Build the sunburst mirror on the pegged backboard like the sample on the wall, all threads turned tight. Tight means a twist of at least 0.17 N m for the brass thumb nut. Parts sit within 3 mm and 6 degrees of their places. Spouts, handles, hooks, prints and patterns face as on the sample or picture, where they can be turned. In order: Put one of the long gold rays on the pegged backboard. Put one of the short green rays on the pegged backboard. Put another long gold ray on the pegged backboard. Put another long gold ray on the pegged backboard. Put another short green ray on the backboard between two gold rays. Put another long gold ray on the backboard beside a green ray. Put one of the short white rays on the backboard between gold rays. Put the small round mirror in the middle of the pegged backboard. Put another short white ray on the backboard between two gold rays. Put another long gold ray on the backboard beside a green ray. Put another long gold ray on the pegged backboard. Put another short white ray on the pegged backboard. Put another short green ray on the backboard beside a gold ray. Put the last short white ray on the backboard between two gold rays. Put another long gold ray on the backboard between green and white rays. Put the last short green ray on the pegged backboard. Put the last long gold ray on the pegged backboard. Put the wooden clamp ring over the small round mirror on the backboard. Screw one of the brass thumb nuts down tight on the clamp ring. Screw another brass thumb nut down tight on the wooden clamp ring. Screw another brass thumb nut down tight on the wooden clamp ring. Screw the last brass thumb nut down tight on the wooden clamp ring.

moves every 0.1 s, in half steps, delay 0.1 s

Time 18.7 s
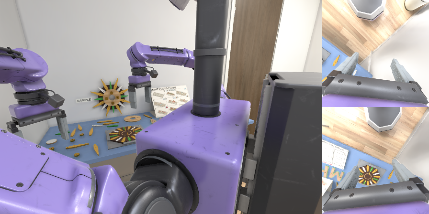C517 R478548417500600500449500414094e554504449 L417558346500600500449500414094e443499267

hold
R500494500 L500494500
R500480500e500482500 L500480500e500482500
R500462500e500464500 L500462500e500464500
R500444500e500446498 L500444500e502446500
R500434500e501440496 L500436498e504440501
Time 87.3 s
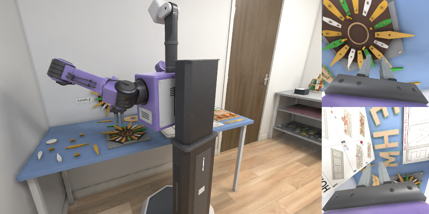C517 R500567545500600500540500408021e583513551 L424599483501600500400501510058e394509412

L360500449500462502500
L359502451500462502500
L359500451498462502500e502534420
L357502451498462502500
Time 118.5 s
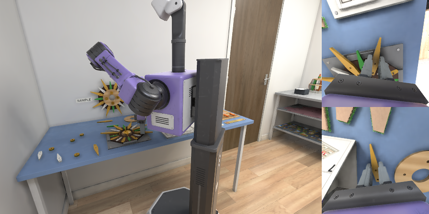C517 R468612552508599507425510434021e542530563 L469609469500600500502500400021e437494421

R495448497
R497456495
R498470498
hold
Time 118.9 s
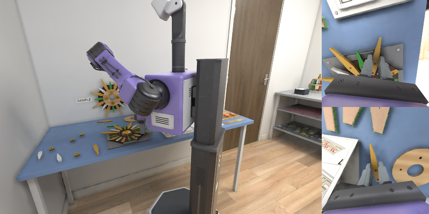C517 R468605551507599507425510434021e543527563 L469609469500600500502500400021e437494421

hold
hold
hold
L500502500500500500510
L500502500500500500505
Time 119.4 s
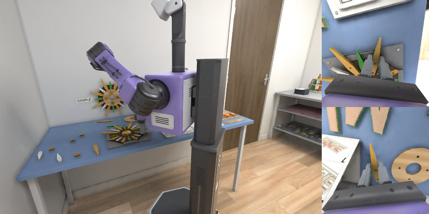C517 R468604551508599507425510434021e543527563 L469609469500600500502500400031e437494421

hold
hold
L500490500e496500489
L500474498
L485456493500504500500
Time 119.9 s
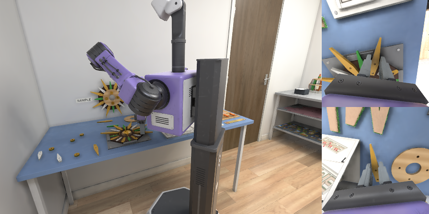C517 R468604551508599507425510434021e543528563 L469609469500600500502500400026e437494420

L461440481500510500500
L428446467498518500500e458490408
L398464454498524500500e446506395
R498492498 L379484446498528500500e441522390
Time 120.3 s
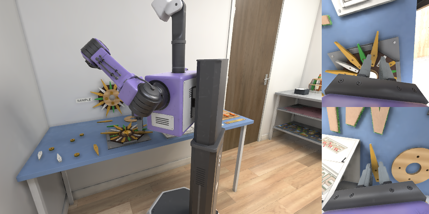C517 R468604551508599507425510434021e544528563 L462600466500600500496500400026e431491407

R495476495 L370496441498530500500e447528389
R494468472500498500500 L368500439498530502500e456532389
R495470433 L366502438498530502500e465536395
R493482396498496502500 L366502438498530502500e473538402
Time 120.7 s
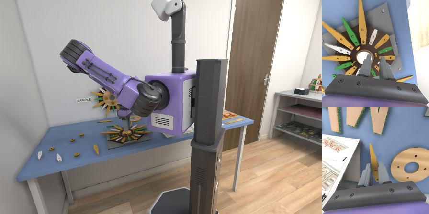C517 R467601549507600507425510434021e543526562 L442599457500600499480499402026e423496389

R493492371 L366502438498530502500e480538407
R491498360 L366502438498530502500e487538415
R492498357498498502500 L366500438497530503500e491538422
R492500355498496502500 L366500438497530503500e493538433
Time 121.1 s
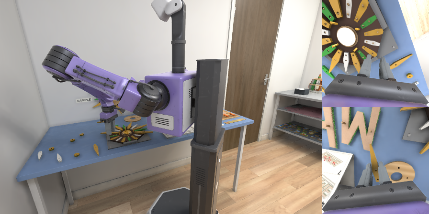C517 R466599529507600506426509433021e534524561 L420599448500600498463498407026e421503374

R494500355 L366500438497528503500e495538441
R494500355498496502500 L366500438498528502500e495538452
R494500357 L364500440498528502500e497536460
R492500357495496503500 L366500440498530502500e495538470
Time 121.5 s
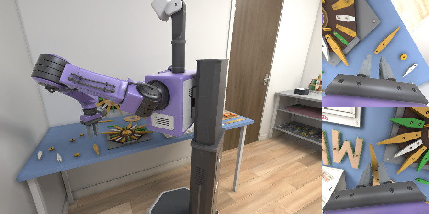C517 R465599506506600506428508431021e519520556 L399599438499600498449497414026e420509365

R492500357 L366500440497530503500
R492500357495496503500e401490432 L366500440497530503500
R492500357e401490422 L366500440499530504500
R490500356497496503500e405496414 L366500440499530504500
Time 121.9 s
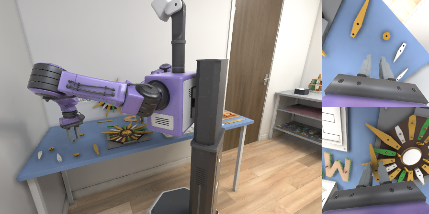C517 R463599483505600505429507430021e503518545 L377599428498600497435496424026e419514363

R490500356e410498408 L366500440499530504500
R492506365e421502408 L369504443499528504500
R494518382496498501500 L375510445499528504500
R495530413496498501500 L399520456499524504500
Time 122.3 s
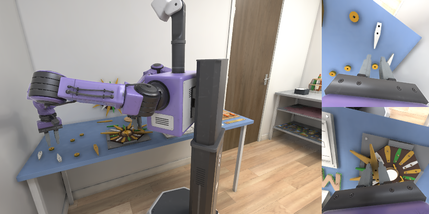C517 R462600460504600504430505429021e489518530 L356600418496600497424495436026e416520366

R495536450 L434532473
R497532479 L469534491
R499522496500500502500 L490524500500502502500
L497512503
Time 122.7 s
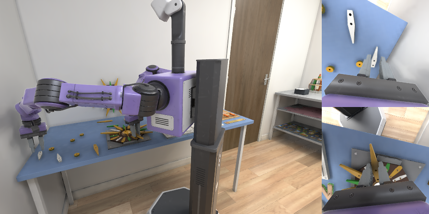C517 R461605451503600502430504428021e485521525 L345604413495600497418494443026e415525371

hold
R500502500
hold
hold
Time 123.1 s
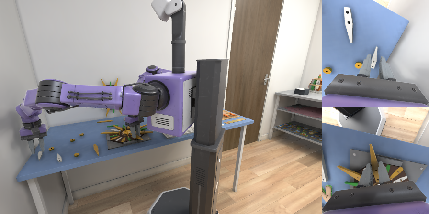C517 R462606451503600503430504428021e485521524 L345606414495600497418494443026e415525371

hold
R500502500 L500510502
R500506500 L500520502
R500510500e499514504 L500532502500502500500
R500512500e499514504 L498536502
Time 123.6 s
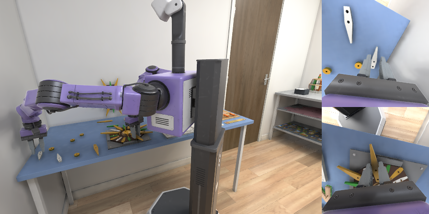C517 R461607451503600503430504428021e484522524 L345608414495600497418494443026e414526372

R500514500 L498534500
R500514500 L498526500
L500516500
R500506500
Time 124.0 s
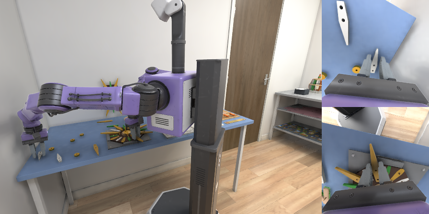C517 R461609451503600503430504428021e484523524 L345612414495600497418494443026e414529373

hold
hold
L500500500500500500474
hold
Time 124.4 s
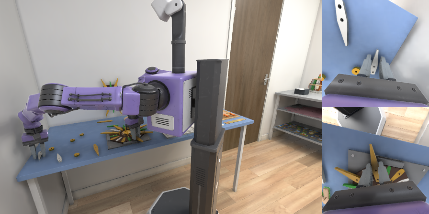C517 R461609451503600503430504428021e484523524 L345613414495600497418494443024e414529373

hold
hold
L500492500
L500474500
L502458502
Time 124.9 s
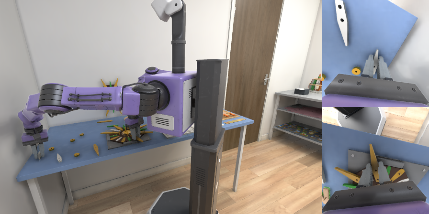C517 R461609451503600503430504428021e484523524 L345612414495600497418494443015e414528373

L502448502
L502456502
hold
L500488500
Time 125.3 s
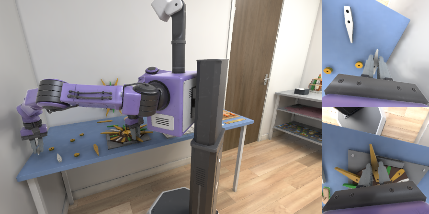C517 R461609451503600503430504428021e484523524 L345604414494600497418494443015e415524371

hold
hold
hold
R500506500498500500510
R500506500498500500505
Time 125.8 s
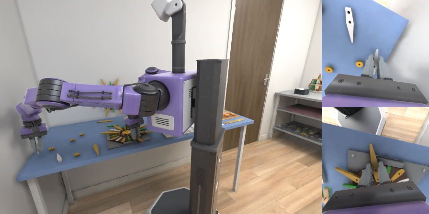C517 R461609451503600503430504428027e484523524 L345604414495600497418494443015e415524371

hold
hold
R500492500
R500474500
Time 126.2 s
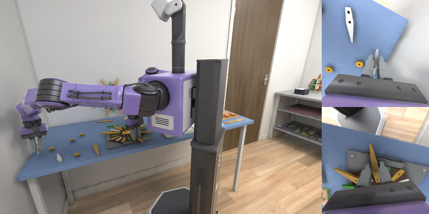C517 R461609451503600502430504428026e484524524 L345604414495600497418494443015e415524371

R505452513
R514434538500504500500e532458538
R527434572500506500500e556458570
R540448604500508500500e579468594 Le498506498
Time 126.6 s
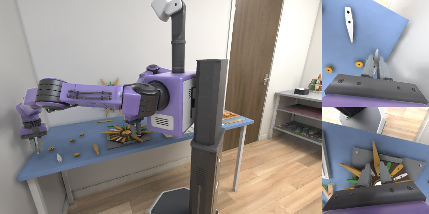C517 R464599458502600502429503430026e488518529 L345604414495600497418494443015e415524371

R547466624500508500500e599478607
R551476635500510500500e615490608
R553478637500510500500e630494604
R553478637500510500500e642500594
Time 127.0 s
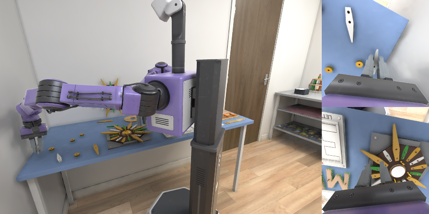C517 R470595476502600502426502433026e506515547 L345604414495600497418494443015e415525371

R555480636500510500500e652506580
R554480638502510498500e659516567
R555480636500510498500e666524553
R553480637500510498500e672536539
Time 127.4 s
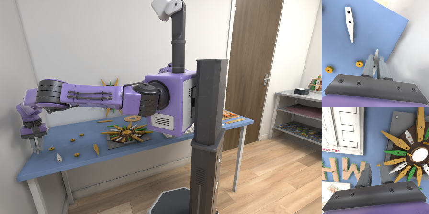C517 R479592498502600501422502437026e532517559 L345604414495600497418494443015e415525371

R553480637500510498503
R553480637502510498500
R554480638502510498500
R553480637502510500500
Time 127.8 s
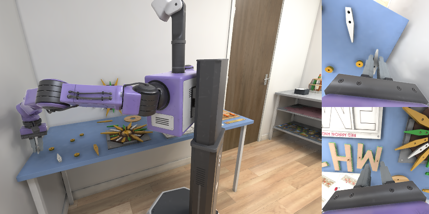C517 R487588520502600501419502441029e559524561 L345604414495600497418494443015e415525371

R553480637500510500500
R552480639500510500500
R554480638500510498500
R556480638502510498500
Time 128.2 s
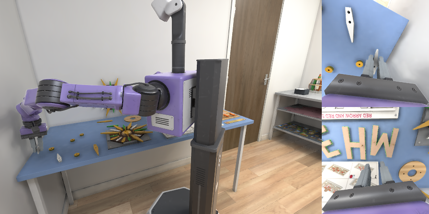C517 R497584545501600500415501447029e578534556 L345604414495600497418494443015e415525371

R566482630502510498500
R583486620502510498500
R604490602500510498500
R620494585500510498500e581550432
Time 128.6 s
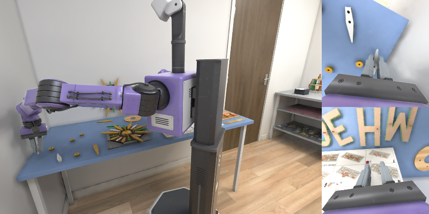C517 R508582561501600500413501451029e589542549 L345604414495600497418494443015e415525371

R632498569500510498500e582548422 L502490500500502500500
R638500560502510498500e572546418 L506474501500508500500
R641500557502510498500e564546416 L528466511500516500500
R641500557500510498500e553542422 L568470524500526498500
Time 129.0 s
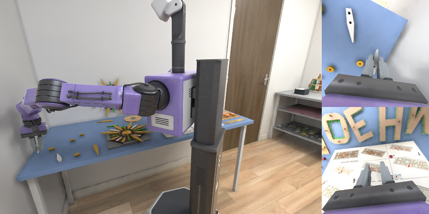C517 R532582573500600501410501456029e601550537 L347601415494600497415494448015e415523370

R641502557500510498500e543532428 L604482538500534498500
R641502557500510498500e540516433 L629492546501540496500
R639502555500510500500e536500441 L638498550501542496500
R641502555500510500500e533490448 L643500549501544496500
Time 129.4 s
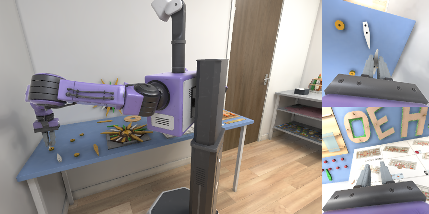C517 R551582581500600500408500460029e608554525 L364599421495600499407495464015e418519361

R638504559500510498500e523490462 L645502550501544496500
R637508566500510498500e514494476 L645500550501544496500
R626518576500510498500e498508498 L644502552499544496500
R615530588500510498500e486518515 L642500551499544496500
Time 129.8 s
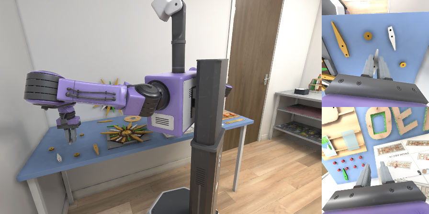C517 R573583590500600500406500465029e611553520 L387599429496600500401496488015e420517356

R605542598500510498500e471528536 L644502552499544496500
R597548604500510498500e460530550 L642500551499542496500
R593552605500510498500e451526561 L644502552499542496500
R590554607502510498500 L642500551499542496500
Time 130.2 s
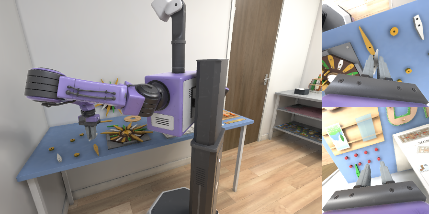C517 R589590606500600499404499471029e605557528 L410599437497600500401497512015e420515359

R587556604502510498500 L637506548501542496500
R581562601502510498500 L622518542501540496500e485498558
R566560579502508498500 L593530532501532496500
R544556549 L555538519
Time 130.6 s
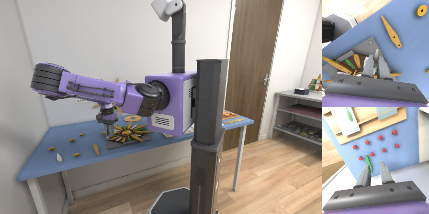C517 R602600622499600499403498476029e596555540 L430601445499600500406499533015e418513369

R521542523 L525536508
R508526508 L508524500500502498500
R503514503 L500512498
R502506500
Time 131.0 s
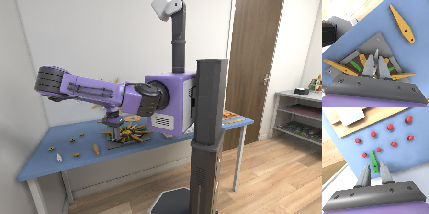C517 R604605625499600500403499476029e594555542 L433606446500600500407500537015e416515371

hold
L500502500
hold
hold
hold
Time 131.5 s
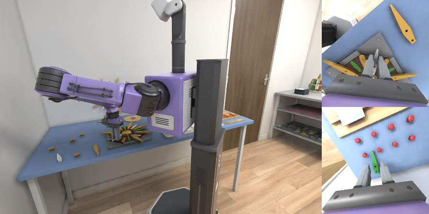C517 R604606625500600500403500476029e594555542 L433606446500600500407500537015e416515372

R503510497500502500500 L500502500500502500500
R506520493 L502506500
R506530491 L502510500
R504536493500502500500e499516496 L500512500
R503532497e496514499 L500514500
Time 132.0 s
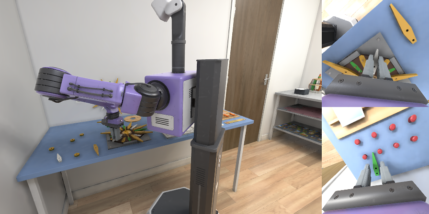C517 R605609624500600500403500477029e595556541 L434607446500600500407500538015e416516372

R500526498e496512501 L498514500
R500516500 L500512498
hold
hold
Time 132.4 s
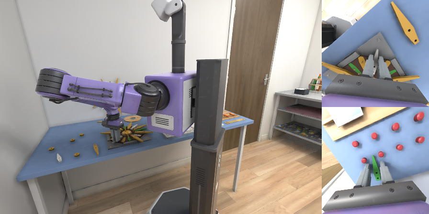C517 R605613624500600500402500478029e594558541 L434609446500600501407500538015e416517372

hold
hold
R500500500500500500471
hold
hold
